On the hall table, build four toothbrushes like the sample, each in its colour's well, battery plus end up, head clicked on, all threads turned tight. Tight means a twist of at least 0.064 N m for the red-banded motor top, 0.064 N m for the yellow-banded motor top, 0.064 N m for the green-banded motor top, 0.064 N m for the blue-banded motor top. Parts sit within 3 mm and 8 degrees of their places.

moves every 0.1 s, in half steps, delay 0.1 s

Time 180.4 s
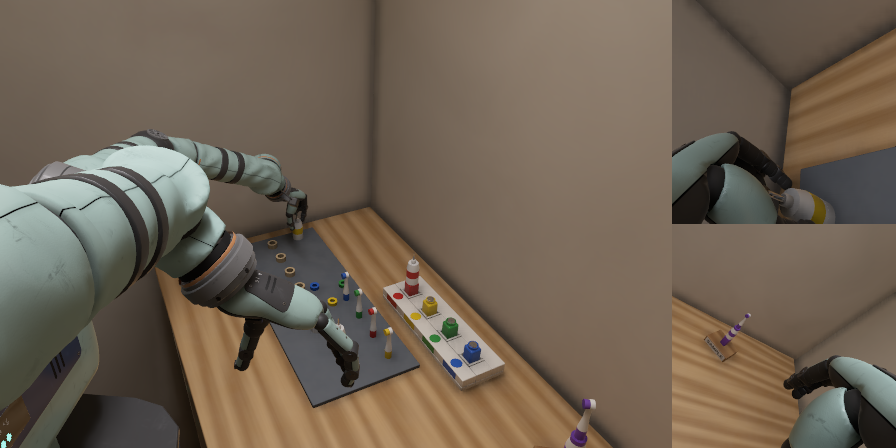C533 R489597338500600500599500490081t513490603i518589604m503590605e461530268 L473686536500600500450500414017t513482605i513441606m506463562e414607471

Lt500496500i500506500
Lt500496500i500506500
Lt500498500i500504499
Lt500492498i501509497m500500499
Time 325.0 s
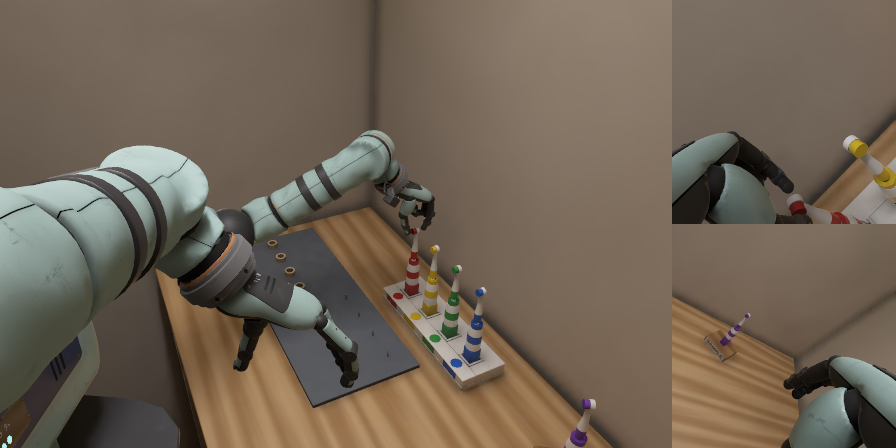C533 R489597337500600500599500490081t513490603i518589604m503590605e461530268 L538649474502600501409502458013t512479604i513443605m506463557e450634449

L498494500m500500504
L496482498500500496500m500501503
L496472498503500492500m499501502
L494474497508500487500
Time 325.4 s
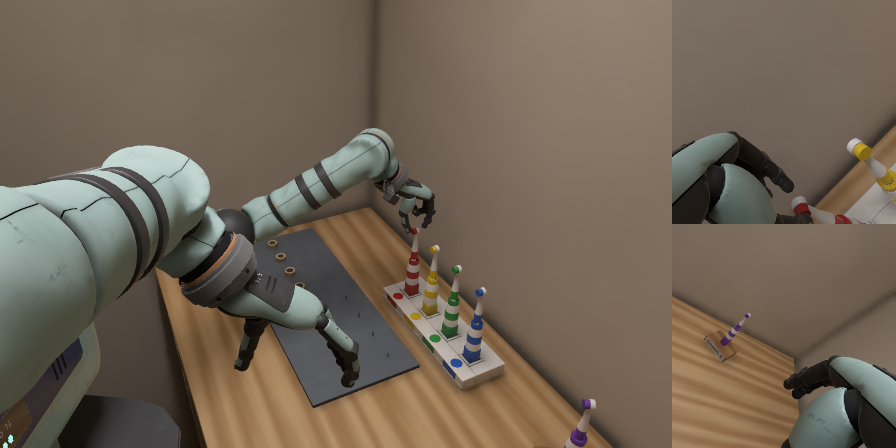C533 R489597338500600500599500490081t513490603i518589604m503590605e461530268 L538646474504600501409505458013t513479604i513443606m506464562e450634449

L494480497510500481500
L496486500508500483500
L496492501506500487500
hold
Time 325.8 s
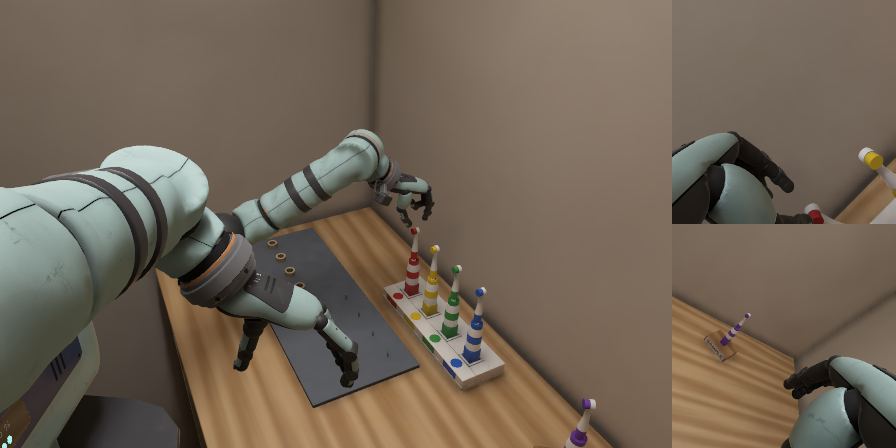C533 R489597338500600500599500490081t513490603i518589604m503590605e461530268 L538644474516598507411518459013t513479604i513443606m505464562e445637449

L498496498
hold
hold
hold
Lt512494500i499491500m500500505
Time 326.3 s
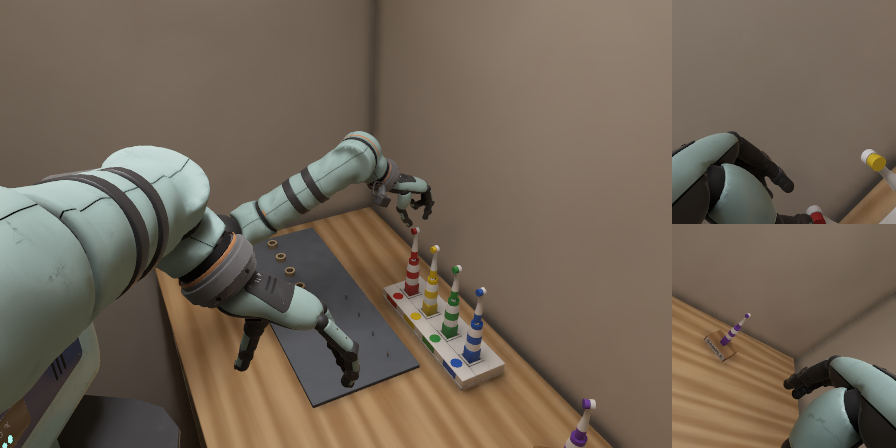C533 R489597337500600500599500490081t513490603i518589604m503590605e461530268 L538644474517598508411519459013t513479604i513443606m505464562e445637449

Lt532480494i501468497m499491527
Lt541464482i504451487m498455543
Lt531453468i507453481m498418524
Lt503450463i507471482m500418495
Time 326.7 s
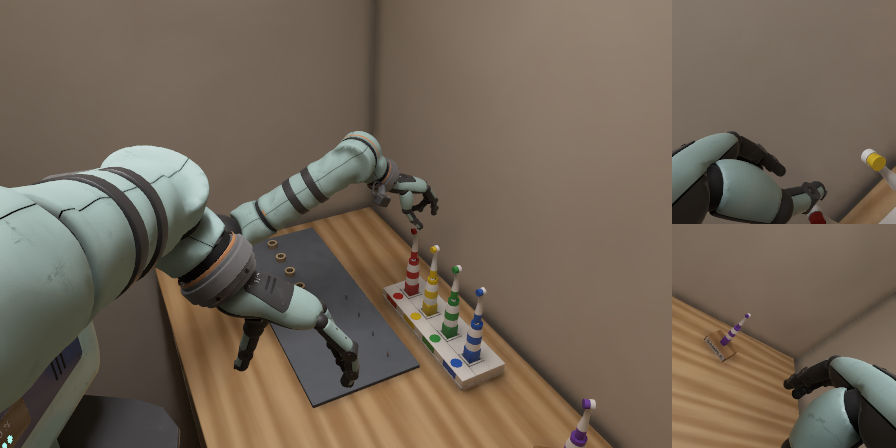C533 R489597338500600500599500490081t513490603i518589604m503590605e461530268 L538644474517598508411519459021t551455595i515403600m503440602e445637449

Lt491466473i506487489
Lt491485489i503495495m501490493
Lt496500501i499502502m500506504
Lt497512509i493527517m499538516
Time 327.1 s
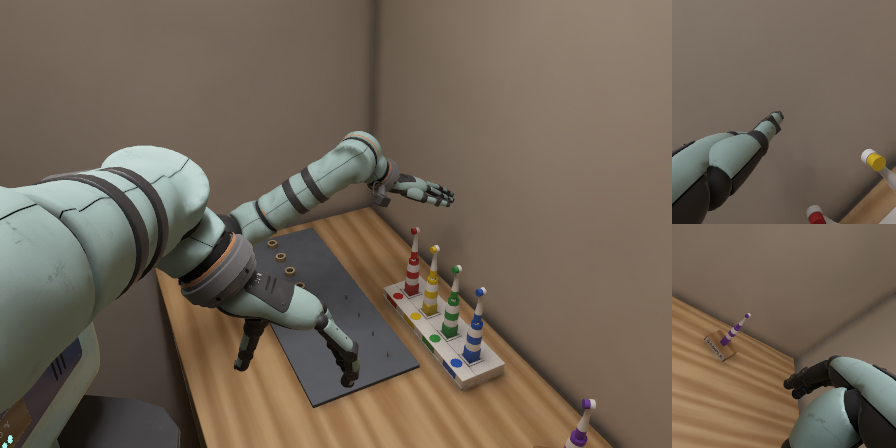C533 R489597338500600500599500490081t513490603i518589604m503590605e461530268 L538644474517598508411519459022t551415563i521384587m504377591e445637449

Lt490524511i492557521m500573500
Lt480534506i496563513m502575469
Lt473537496i500548501m502547461
Lt481525496i502527496
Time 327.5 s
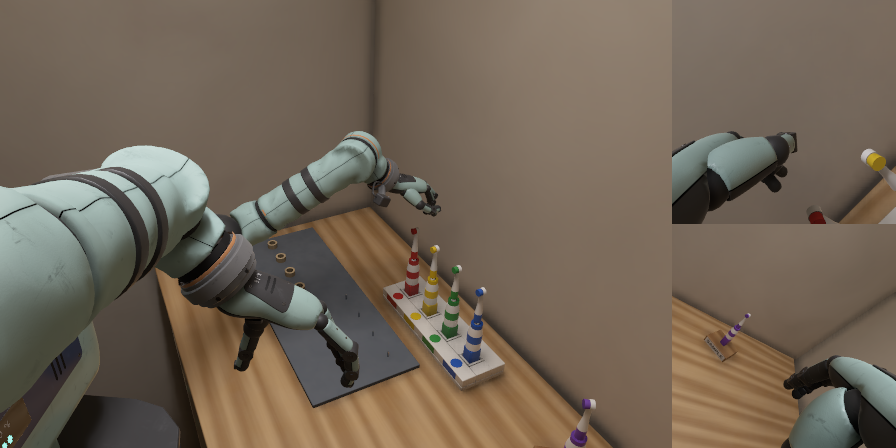C533 R489597338500600500599500490081t513490603i518589604m503590605e461530268 L538644474517598508411519459000t534441574i514442608m504458582e445637449

Lt489513495i500510498
Lt496505499m500501495
Lt499502499i500501500m500500496
L496504498t499502499
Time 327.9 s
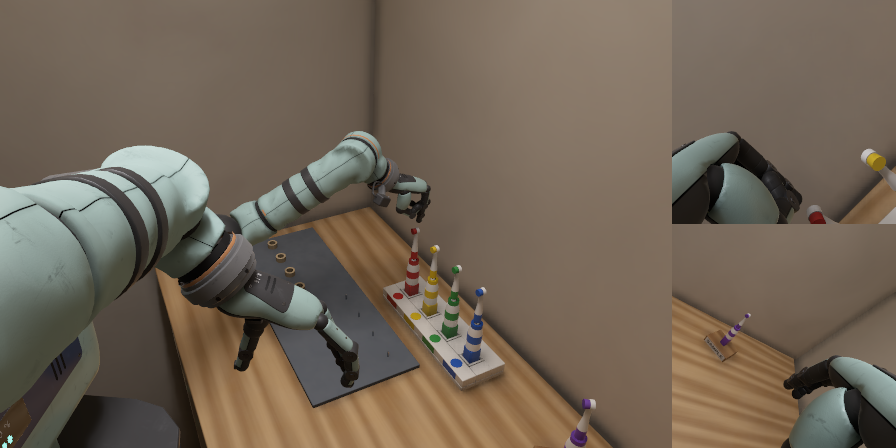C533 R489597338500600500599500490081t513490603i518589604m503590605e461530268 L538644474517598508411519459000t520461569i514458605m505463565e445637449

L496512500
L498514500t499501499i500502499
L498514498500500498500t498501500
L498514498
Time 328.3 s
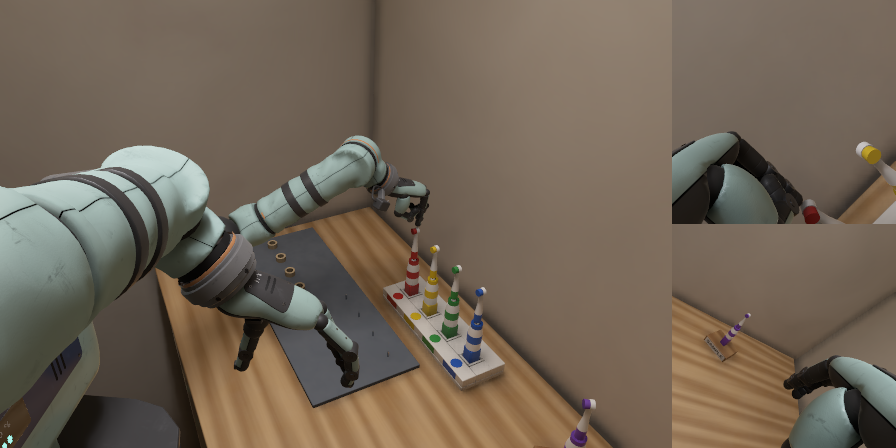C533 R489597338500600500599500490081t513490603i518589604m503590605e461530268 L538647475517598508411519459000t519462568i515460604m505463563e444639449

L498514498
L496514498
hold
L500512502
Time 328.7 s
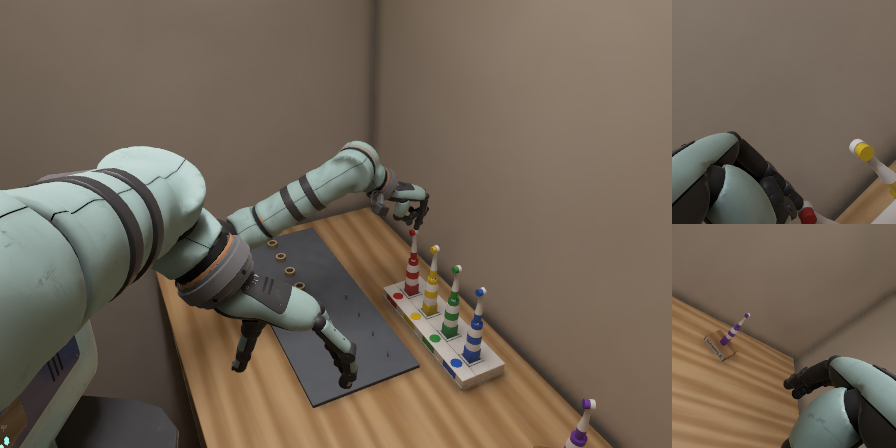C533 R488597337500600500599500490081t513490603i518589604m503590605e461530269 L538648474518598508411520459000t517463568i515462603m505463563e443639448

hold
hold
hold
L498514504
